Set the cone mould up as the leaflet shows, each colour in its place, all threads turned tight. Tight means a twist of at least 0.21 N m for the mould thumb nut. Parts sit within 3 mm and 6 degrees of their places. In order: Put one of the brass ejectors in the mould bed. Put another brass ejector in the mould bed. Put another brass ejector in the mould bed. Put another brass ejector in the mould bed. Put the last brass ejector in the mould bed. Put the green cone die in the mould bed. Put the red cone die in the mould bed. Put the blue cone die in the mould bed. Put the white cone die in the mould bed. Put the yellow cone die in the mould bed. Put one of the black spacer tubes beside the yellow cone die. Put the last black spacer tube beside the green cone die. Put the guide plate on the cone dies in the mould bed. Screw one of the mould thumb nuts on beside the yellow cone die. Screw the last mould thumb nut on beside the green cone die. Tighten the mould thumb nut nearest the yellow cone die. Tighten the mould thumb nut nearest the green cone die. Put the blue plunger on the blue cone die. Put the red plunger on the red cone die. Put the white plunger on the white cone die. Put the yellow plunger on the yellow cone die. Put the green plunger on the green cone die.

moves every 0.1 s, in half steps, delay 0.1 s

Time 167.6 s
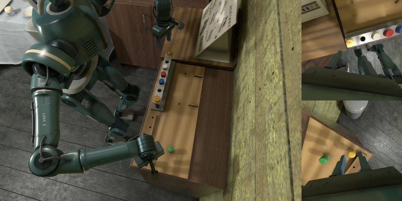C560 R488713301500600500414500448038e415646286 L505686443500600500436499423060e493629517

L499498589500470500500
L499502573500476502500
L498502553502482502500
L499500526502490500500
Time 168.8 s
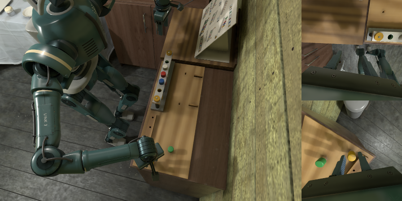C560 R488719301500600501415500447038e415648286 L505686465499600500459500409060e476630534

hold
hold
R500500500500500500462
hold
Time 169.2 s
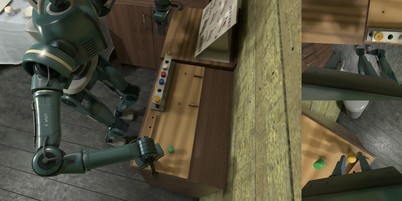C560 R488720301500600500415500448037e416648286 L505686465500600500459500409060e476630534

hold
hold
R500496500
R500482502
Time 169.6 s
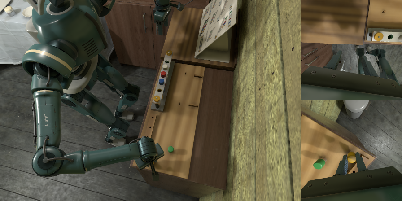C560 R488720301500600500415500448024e416648286 L505686465500600500459500409060e476630534

R501466508e496482497
R504454532500502500500
R507448560
R510444583500504500500
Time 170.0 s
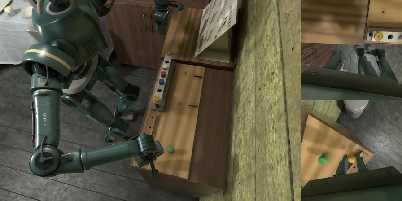C560 R488714304500600500414500448024e416646286 L505686465500600500459500409060e476630534

R514444595500506500500
R513448601
R515452603500504502500
R515456605500506502500
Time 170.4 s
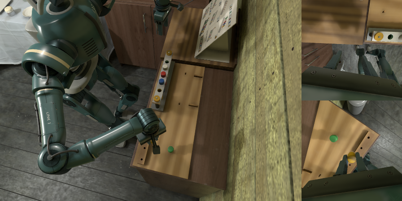C560 R490702323500600500413500451024e423646288 L505686465499600501459500409060e476630534

R513460605502506500500
R513464607502504500500e573492533
R516466609500504500500e578492541
R516472611500506500500
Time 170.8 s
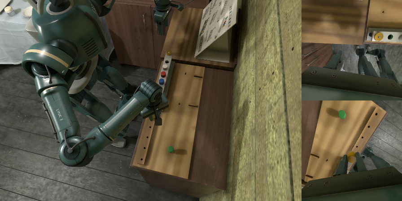C560 R494693348500600500411500454024e443645296 L505686465500600501459500409060e477630534

R516478611500506500500
R513490607500504500500
R512500599500504500500
R512514581502504500500
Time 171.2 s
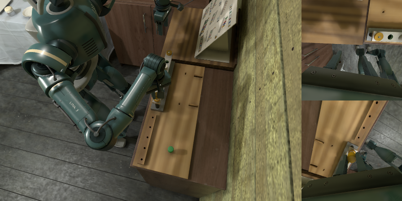C560 R497689371500600499409499458024e459646310 L505686465500600501459500409060e477630534

R509526559
R504532530
R501530508
R500518500
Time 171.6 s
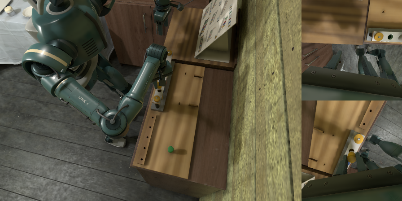C560 R498693382500600500409500459024e463648316 L505686465499600500459500409060e477630534

hold
R500500500
hold
R500502500
R500506500
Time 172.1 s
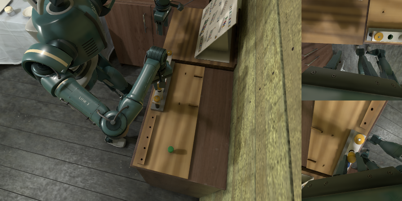C560 R498696382500600500409500459024e463650316 L505686465500600500459500409060e476630534

R500514500
R500524500
R500532500498502500500
R502524500
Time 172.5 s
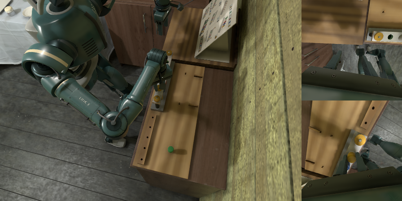C560 R498700382500600500409500459024e462652316 L505686465500600500459500409060e476630534

R500512500
R500504500
hold
R500502500
hold
R500502500500500500511
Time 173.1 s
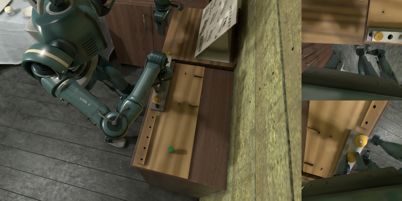C560 R498702382500600500408500460024e462652316 L505686465500600500459500409060e476630534

hold
hold
hold
R500496500
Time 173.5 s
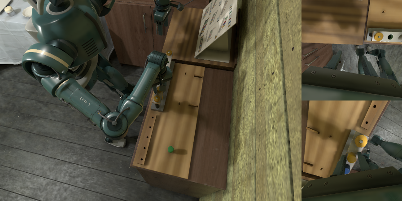C560 R498702382500600500408500460035e462653316 L505686465499600500459500409060e476630534

R500474500
R500454496500500500503
R503452479
R508462455
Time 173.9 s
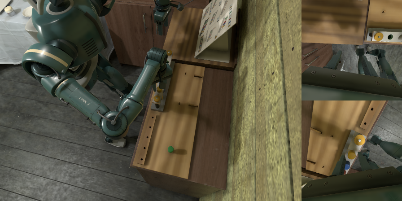C560 R498695380500600500409500460038e462649315 L505686465500600500459500409060e476630534

R511478428
R515492407
R515506395
R518516389
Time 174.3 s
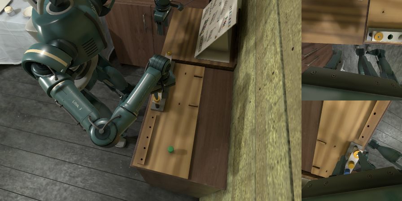C560 R501692362500600500408500460038e453647305 L505686465500600500459500409060e476630534

R518522389
R519526391
R517532393
R517538393
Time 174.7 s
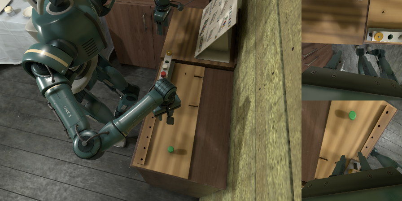C560 R505697341500600500408500460038e445647298 L505686465500600500459500409060e476630534

R515542397
R516544401500500500500
R512544420
R511542442
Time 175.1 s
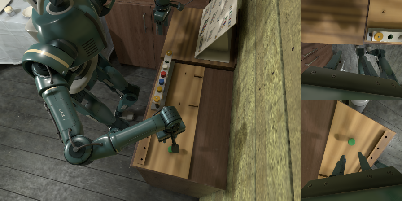C560 R509707318499600500409500460038e438649294 L505686465500600500459500409060e476630534

R506536469500500498500
R503528490
R500516500
hold
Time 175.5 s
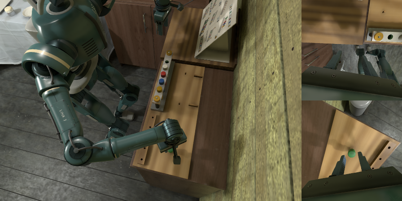C560 R509713314500600501409500460038e437651294 L505686465500600500459500409060e476630534

R500500500
hold
R500502500
R500518502e504500501
R500534502
R500532500
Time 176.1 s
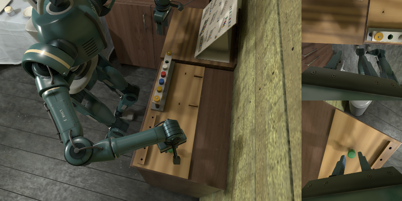C560 R509716314500600500409500460038e437652295 L505686465500600500459500409060e476630534

R500522500
R500510500
hold
hold
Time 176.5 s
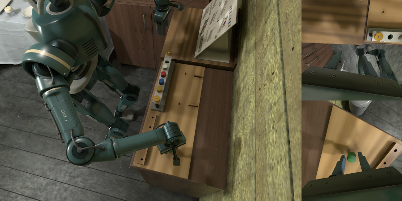C560 R509720314500600500409500460038e437653295 L505686465500600500459500409060e476630534

R500500500500500500462
hold
hold
hold
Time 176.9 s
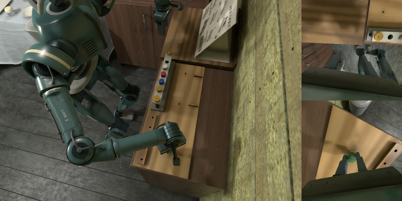C560 R509720314500600500409500460025e437653295 L505686465500600500459500409060e476630534

R500496500
R500476504
R499454512
R499442544
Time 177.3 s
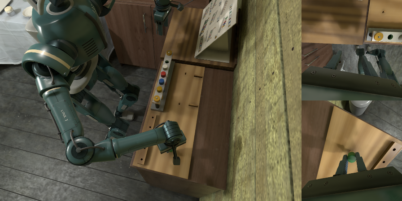C560 R509715316500600500409500460024e437651294 L505686465499600500459500409060e476630534

R499440577
R500444599
R501450605
R499458607
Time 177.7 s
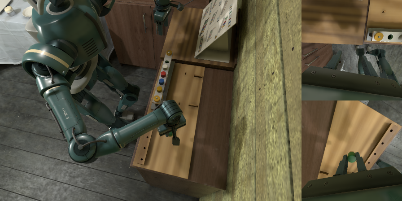C560 R509705332500600500409500460024e441649296 L505686465499600500459500409060e476630534

R499462607
R499464609
R499464609
R499468609e557486551
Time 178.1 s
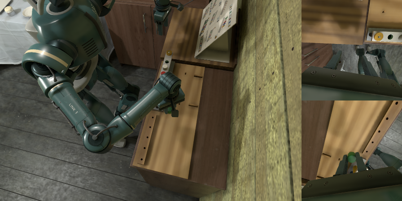C560 R509695357500600500409500460024e454648306 L505686465499600501459500409060e477630534

R499468609
R499472609
R500476611
R500480611
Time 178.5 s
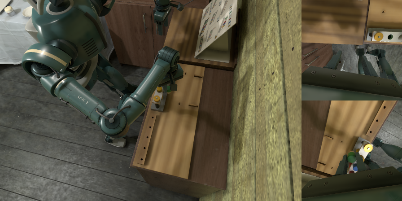C560 R509690378500600500409500460024e463646315 L505686465500600501459500409060e477630534

R500482613
R500486615
R500492615
R500500613
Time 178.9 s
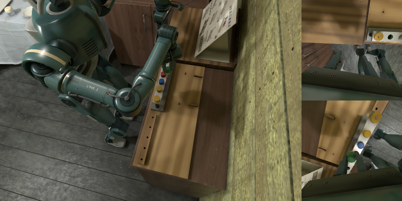C560 R509686402500600500409500460024e474644333 L505686465500600501459500409060e477630534

R499510609
R501526591
R500540563
R500540532
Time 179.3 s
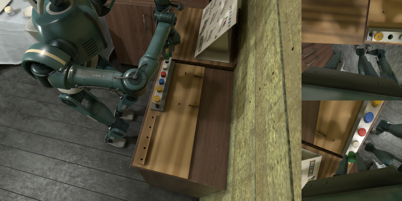C560 R509690423500600500409500460024e479644353 L505686465500600500459500409060e477630534

R501534510
R500518500
hold
R500500500
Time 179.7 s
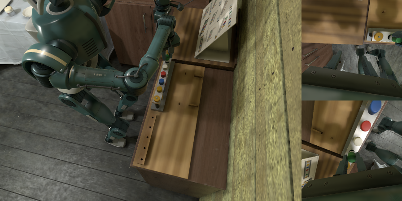C560 R508696426500600500409500460024e478647357 L505686465500600500459500409060e476630534

hold
R500502500
R500506500
R500512500
R500524500
R500532500
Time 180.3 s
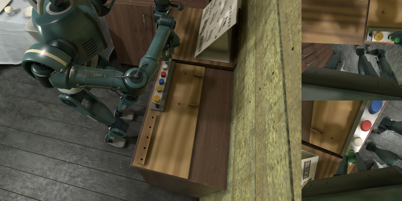C560 R509698426500600500409500460024e478648357 L505686465500600500459500409060e476630534

R500526500
R500512500
R500504498
hold
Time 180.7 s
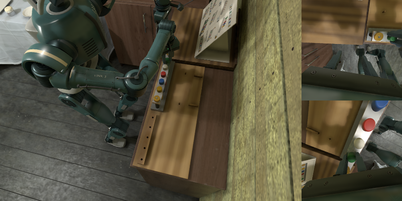C560 R509702426500600500409500460024e478650357 L505686465500600500459500409060e476630534

hold
hold
R500502500498498500511
hold
R500502500500500500500
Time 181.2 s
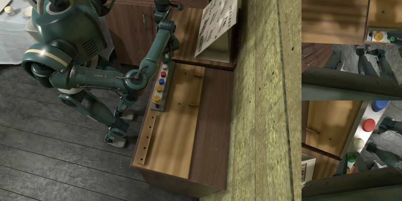C560 R509702426500600500409500459031e478650357 L505686465500600500459500409060e476630534

hold
R500484500
R500456500
R493428495500500500535
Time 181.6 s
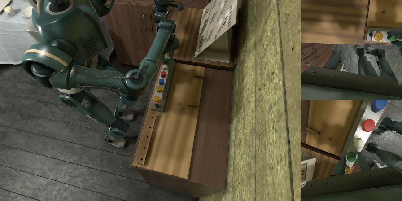C560 R509698426500600500409500459035e478648357 L505686465499600500459500409060e476630534

R480414486
R467414474e502452464
R453424463e498444450
R451438462e496440448
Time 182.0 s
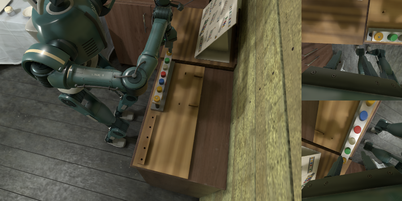C560 R503682422500600500409500459060e479641353 L505686465499600500459500409060e476630534

R458460469e493452461
R473478479
hold
R498498498
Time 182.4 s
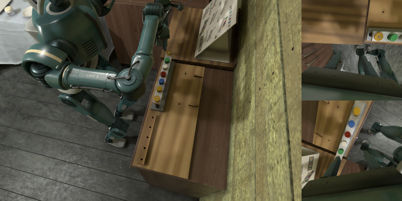C560 R496675416500600500409500459070e478632344 L505686465500600500459500409060e476630534

hold
hold
hold
hold
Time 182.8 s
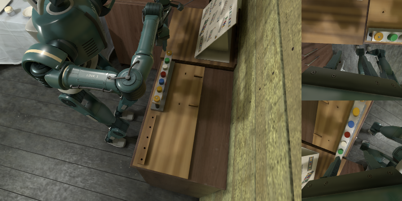C560 R496675416500600500409500459070e478631344 L505686465500600500459500409060e476630534

hold
hold
hold
hold
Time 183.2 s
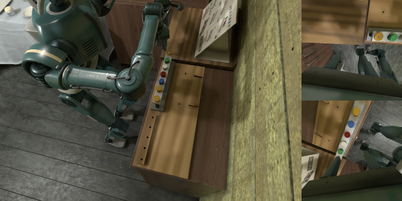C560 R496675416500600500409500459070e478631344 L505686465500600500459500409060e476630534

done
